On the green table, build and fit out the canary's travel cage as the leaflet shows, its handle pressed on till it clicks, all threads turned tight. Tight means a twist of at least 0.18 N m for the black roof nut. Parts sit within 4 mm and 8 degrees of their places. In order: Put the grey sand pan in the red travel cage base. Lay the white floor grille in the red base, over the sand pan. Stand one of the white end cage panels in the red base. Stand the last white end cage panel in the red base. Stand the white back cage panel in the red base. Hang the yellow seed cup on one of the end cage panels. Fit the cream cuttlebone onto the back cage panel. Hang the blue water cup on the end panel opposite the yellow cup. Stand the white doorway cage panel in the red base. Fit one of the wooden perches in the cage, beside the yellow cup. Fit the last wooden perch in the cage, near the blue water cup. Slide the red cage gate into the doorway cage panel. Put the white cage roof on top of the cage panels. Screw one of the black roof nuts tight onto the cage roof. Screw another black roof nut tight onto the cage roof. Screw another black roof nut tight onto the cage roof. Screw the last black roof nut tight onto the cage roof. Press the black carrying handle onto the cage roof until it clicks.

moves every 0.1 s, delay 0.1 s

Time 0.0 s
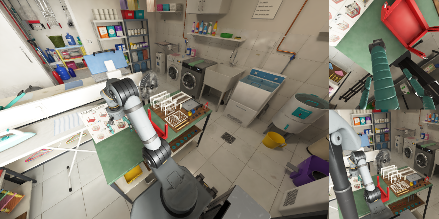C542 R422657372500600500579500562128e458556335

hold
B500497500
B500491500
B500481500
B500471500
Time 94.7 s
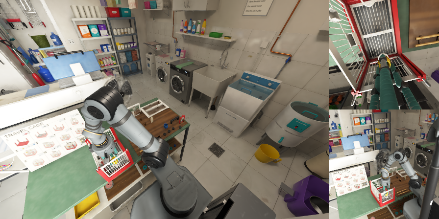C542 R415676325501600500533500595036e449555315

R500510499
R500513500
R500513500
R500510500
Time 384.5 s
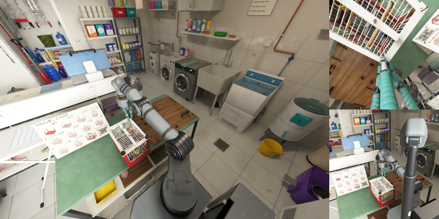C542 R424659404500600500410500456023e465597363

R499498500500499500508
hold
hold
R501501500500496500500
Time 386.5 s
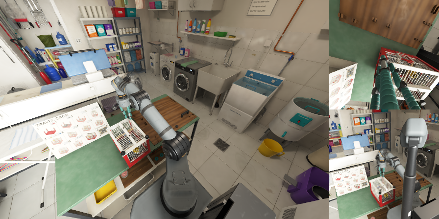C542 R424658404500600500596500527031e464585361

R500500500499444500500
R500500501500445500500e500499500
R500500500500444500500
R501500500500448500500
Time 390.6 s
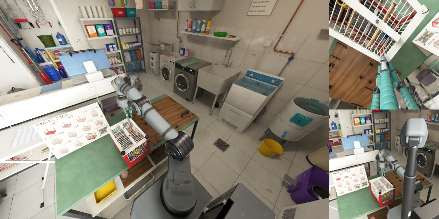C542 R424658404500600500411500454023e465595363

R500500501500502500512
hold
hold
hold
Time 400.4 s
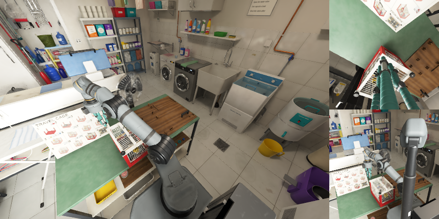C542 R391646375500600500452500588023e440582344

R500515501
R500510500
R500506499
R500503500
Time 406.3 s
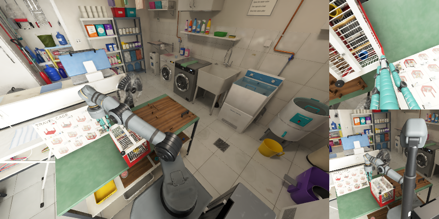C542 R391658375500600500457500410031e441595346

R500500500500444500500
R500500500500444500500e500492499
R500499501500444500500
R500500500500445500500
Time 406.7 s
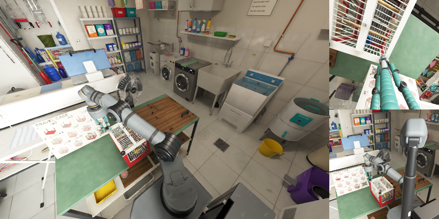C542 R391658375500600500538500408031e441591346

R499500499500445501500
R500500500500444500500e501496499
R500499501500444500500
R500500501499445500500
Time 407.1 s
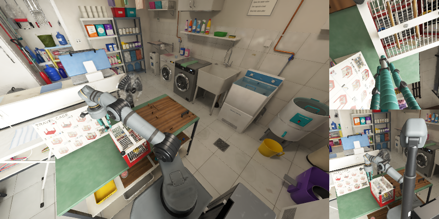C542 R391658375500600500594500467031e441588345

R500500500499445500500
R500500499500444500500
R500500499500444500500
R500500500500444500500e498499500
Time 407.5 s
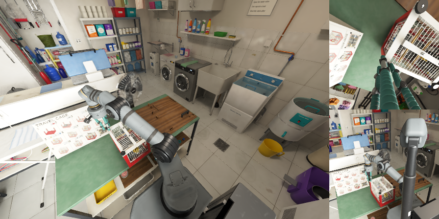C542 R391658375500600500588500548031e441585344

R500500500500445500500
R500500500500445500500
R500500500500445500500
R500500500500444500500
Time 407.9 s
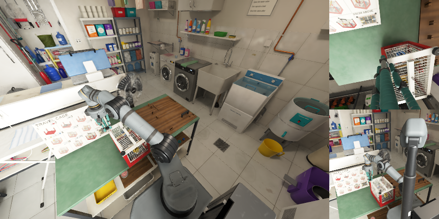C542 R391658375500600500524500597031e441583344

R500500500500444500500
R500500500500444500500e500500500
R500500500500444500500
R500500500500445499500
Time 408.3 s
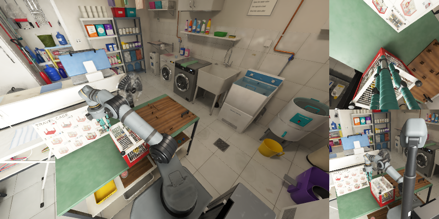C542 R391658375500600500443500582031e441582344

R500500500500445499500
R500500499500444500500
R501500501500444500500
R501500500500457500500
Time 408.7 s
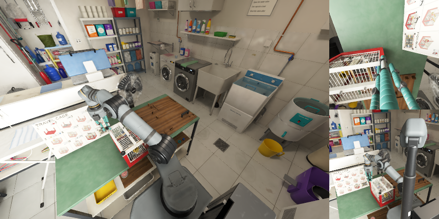C542 R391658375500600500401500513031e441581343

R499500500500479500500e500504501
hold
hold
hold
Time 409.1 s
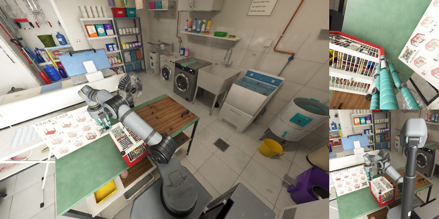C542 R391658375500600500404500474031e440582343

R500500500500500500469
hold
hold
hold
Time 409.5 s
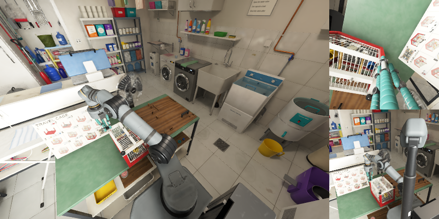C542 R391658375500600500403500474026e440582343

hold
hold
hold
hold
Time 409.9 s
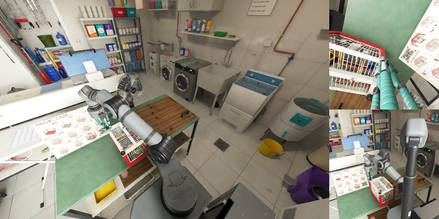C542 R391658375500600500403500474023e440582344

R499500501500513500500
R499500501500535500500
R499500501501550500500
R499500501501556500500
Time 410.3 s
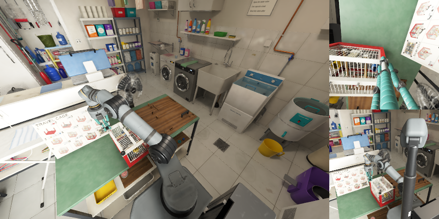C542 R391658375500600500400500507023e440582344

R498499501501556500500
R498499501501556500500
R498499501501556500500e501504500
R498499501501557500500
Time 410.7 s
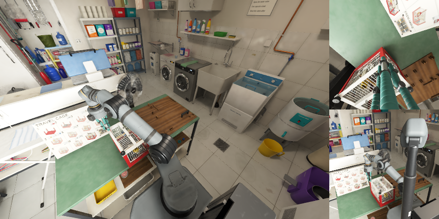C542 R391658375500600500438500579023e440582344

R498499501500557500500
R498499501500556500500
R498499501501556500500
R498499502501556500500e501506501
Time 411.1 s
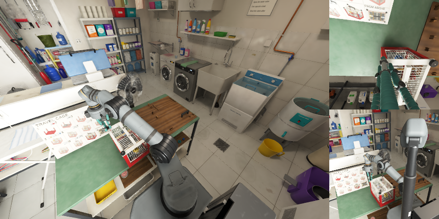C542 R391658375500600499517501598023e440583344

R498499502501556500500
R498499502501556500500
R498499502501556500500
R499499502501557500500
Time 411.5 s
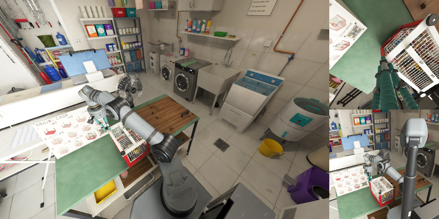C542 R391658375500600499585500553023e441585345

R499499502501557500500e501506501
R499499502501556500500
R499499502501556500500
R499499502501556500500
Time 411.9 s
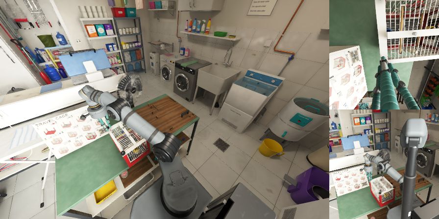C542 R391658375500600499596500472023e441587345

R499499502501556499500e499507500
R499499502501557499500
R499499501501557500500
R499499501501556500500e499511501
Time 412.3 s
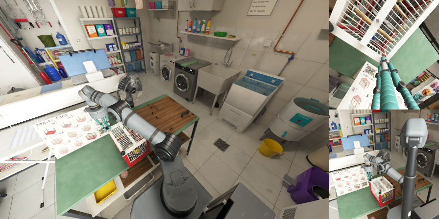C542 R391658375500600500544500410023e441590345

R499499501500556500500
R499499501501556500500
R499499501501556500500
R499499501500556500500
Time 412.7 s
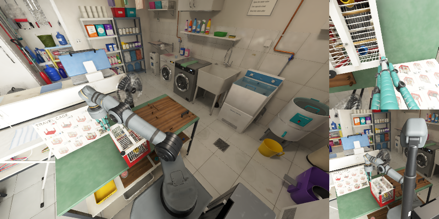C542 R391658375500600500462500407023e441594346

R499499501500544500500
R499499501500522500500
hold
hold
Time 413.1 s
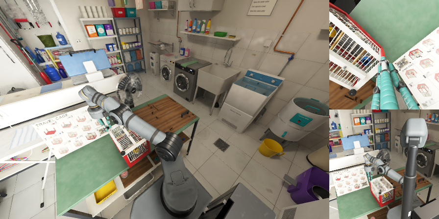C542 R391658375500600500422500437023e441597346

R499499501500499500510
R499499501500500500508
hold
hold
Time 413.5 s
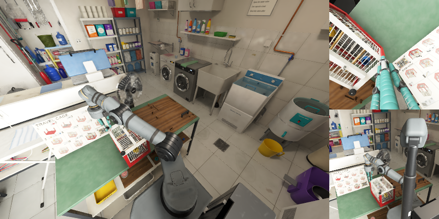C542 R391658375500600500422500437031e441597346

R500500500500496500500
R500500500500476500500
R500500500500455500500e501494499
R500500499500446500500
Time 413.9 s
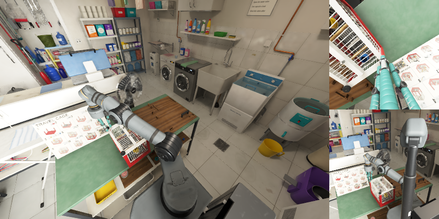C542 R391658375500600500439500420031e441596346

R500500499500445500500
R500499500500445500500
R500500500500444500500
R500500500500444500500
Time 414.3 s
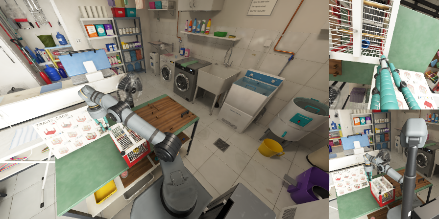C542 R391658375500600500518500402031e441592346

R500500500500444500500e500496499
R500499500500445501500
R500500501500445500500
R500500500500444500500
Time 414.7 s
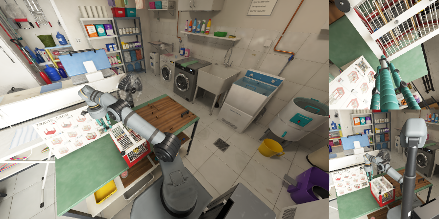C542 R391658375500600500585500447031e441589345

R499500500500444500500
R500500500500445500500
R501499500500445500500
R500499500499444500500e499498500
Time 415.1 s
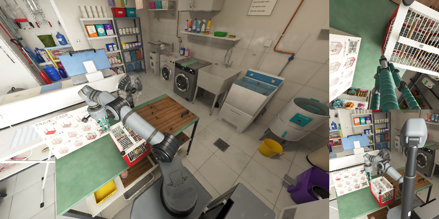C542 R391658375500600500596500528031e441585344

R500500500499444500500
R500501500500445500500
R500500500500445500500
R500499500500444500500
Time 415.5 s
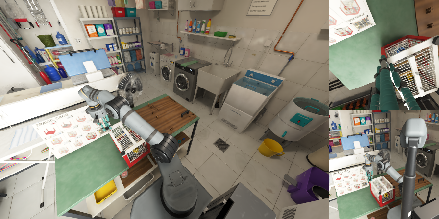C542 R391658375500600500543500590031e441583344

R500500500500444500500
R500501500500445500500e501501500
R500500500500445500500
R500500500500444500500
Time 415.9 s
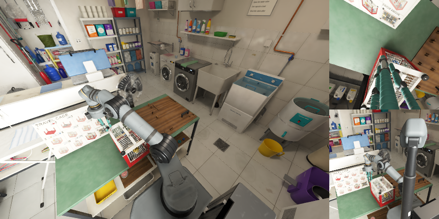C542 R391658375500600500462500593031e441583344

R500500500500444500500
R500500499500445500500
R500500500500445500500
R500500500501444500500
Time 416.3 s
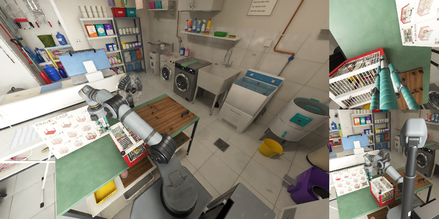C542 R391658375500600499406500534031e441581344

R500500500501448500500
R500500500500468500500e501503501
R500500500500488500500
hold
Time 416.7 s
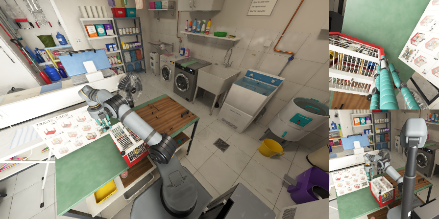C542 R391658375500600500403500474031e441581344

hold
R500500500500501500469
R500500500
hold
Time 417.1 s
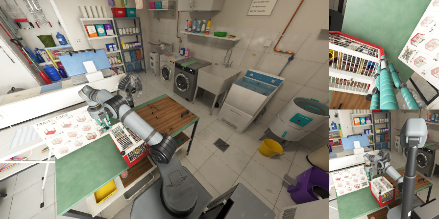C542 R391658375500600500403500474027e441581344

hold
hold
hold
R499500501500504500500
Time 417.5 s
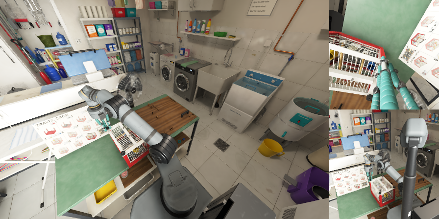C542 R391658375500600500403500474024e441581344

R499499501500523500500
R499499501500544500500
R499499501500554500500
R499499501500556500500
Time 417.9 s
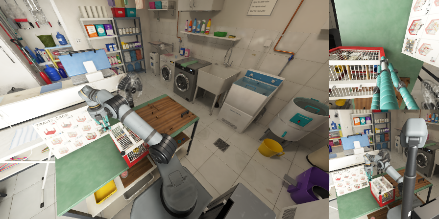C542 R391658375500600500402500517023e441582343

R499499501500557500500
R499499501500557500500e500505502
R499499501500556500500
R499499501500556500500
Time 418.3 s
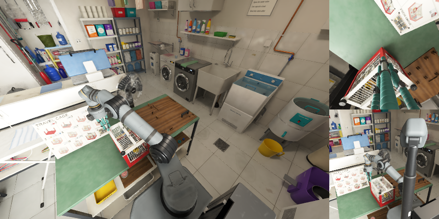C542 R391658375500600500447500585023e441582344

R499499501500556500500
R499499501500556500500
R499499501500557500500e499505502
R499499501500557500500
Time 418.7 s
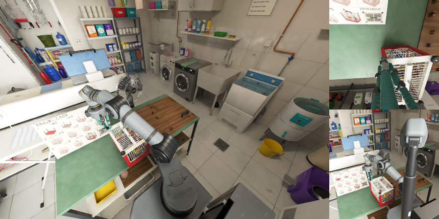C542 R391658375500600500527500596023e441583344

R499499501500556500500
R499499501500556500500
R498499501500556500500e498507502
R498499501500556500500
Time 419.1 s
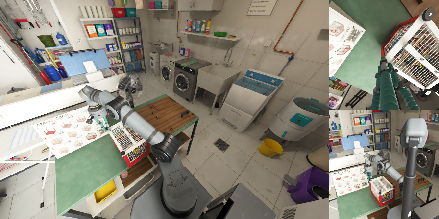C542 R391658375500600500590500544023e441584344

R498499501500557500500
R498499501500557500500
R498499501500556500500
R498499501500556500500e499509502
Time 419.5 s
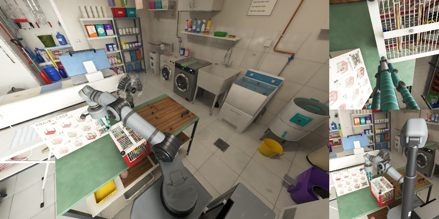C542 R391658375500600500593500462023e441587345

R498499501500556500500
R498499501501556500500
R498499501501556500500
R498499502500557500500
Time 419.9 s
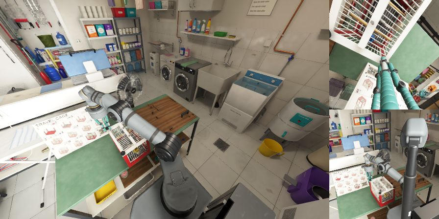C542 R391658375500600500535500406023e441590345

R498499502500557499500e497510501
R498499502501556499500
R498499502501556500500
R499499502501552500500
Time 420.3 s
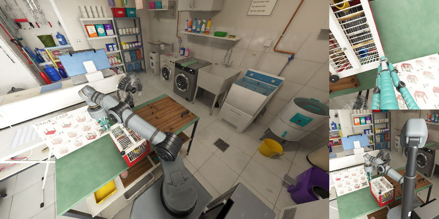C542 R391658375500600499453500412023e441594346

R499499502501534500500
hold
hold
hold
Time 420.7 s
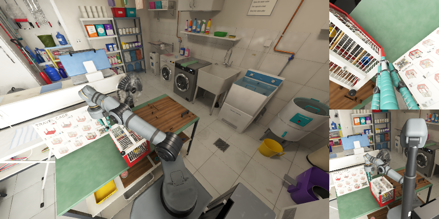C542 R391658375500600500423500437023e441596346

R499499502500500500510
R499499502500500500508
R499499502
hold
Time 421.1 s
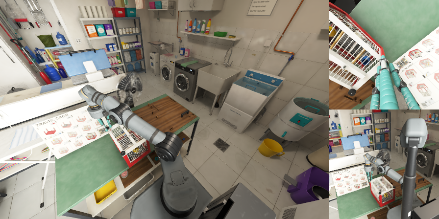C542 R391658375500600499423499437031e441596346

R500500499501488500500e499500499
R500500499501466500500
R500500500500450500500
R500500501500445500500
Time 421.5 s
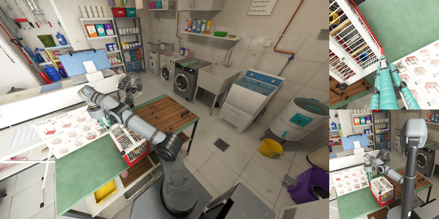C542 R391657375500600500447500415031e441595346

R500499500500444500500
R500499500500444500500e501494499
R500500500500445500500
R500500500500445500500
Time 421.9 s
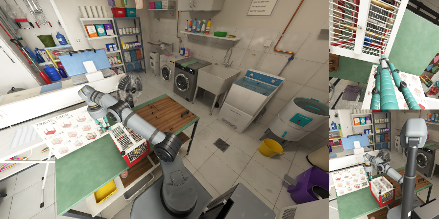C542 R391658375500600500528500404031e441591346

R500500500500444500500
R500500500500444500500
R500500500500444500500
R500499500500444500500
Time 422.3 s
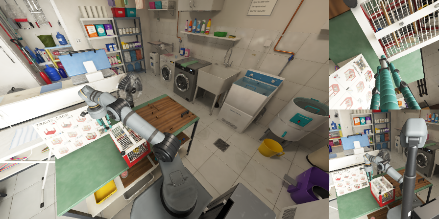C542 R391658375500600500590500457031e441587345

R500500500500445500500e499498500
R500500500499445500500
R500500500499445500500
R500500500500444500500
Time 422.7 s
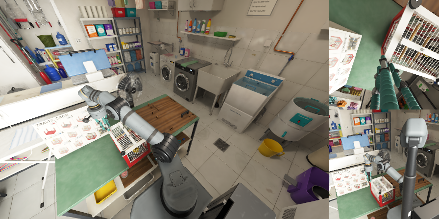C542 R391658375500600500592500538031e441585344

R500500500500444500500
R501500500500444500500
R500500501500445500500e500500500
R500500500500445500500
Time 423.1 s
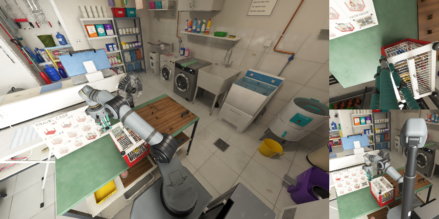C542 R391658375500600500533500594031e441583344

R500500500500444500500
R500500499500444500500
R500500499500445500500
R500500501500445500500
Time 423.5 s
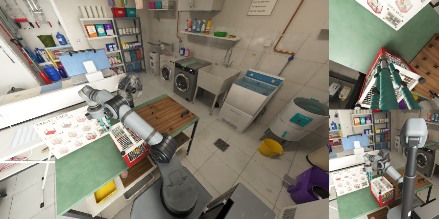C542 R391658375500600500452500588031e441582344

R500500501500444500500
R500500500500444500500e500501500
R500499500500444500500
R500500500500445500500
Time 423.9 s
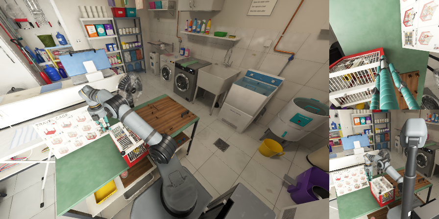C542 R391658375500600500403500523031e441581344

R500500500500457500500
R500500499501479500500
R500500500
hold
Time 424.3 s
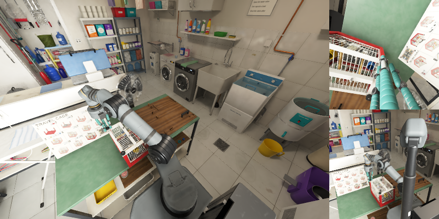C542 R391658375500600500404500474031e441581343

hold
R500500500500500499469
hold
hold
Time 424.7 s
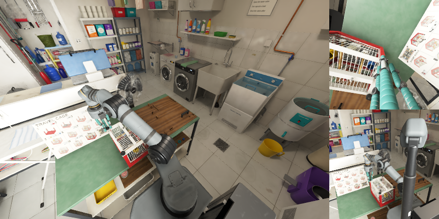C542 R391658375500600500404500474030e440581343

hold
hold
hold
hold
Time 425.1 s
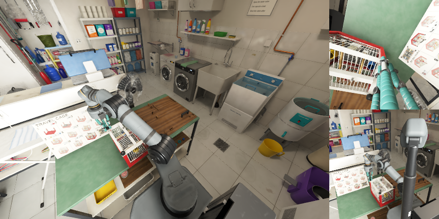C542 R391658375501600500403501474024e440581343

hold
R499500501500513501500
R499500501500535501500
R499500501500550500500e502504501
